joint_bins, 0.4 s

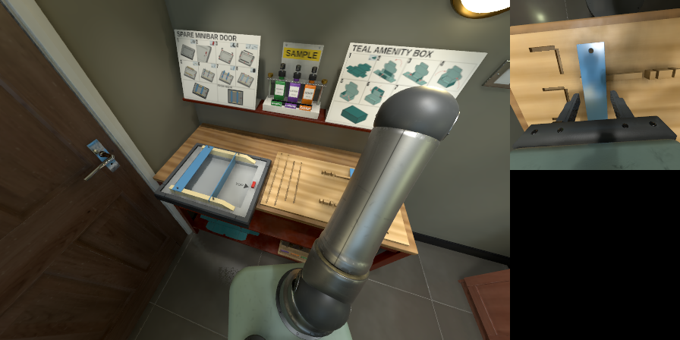R joints 29 32 -21 114 19 37 -41, 363 -334 53, 0 0 -100, 36 93 1, 57. Torso joints 469. Base. Camera 10 145 697, 65 -4 -75, -6 -100 0

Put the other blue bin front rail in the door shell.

130 135 132 130 131 118 126 121 128 128 128 128
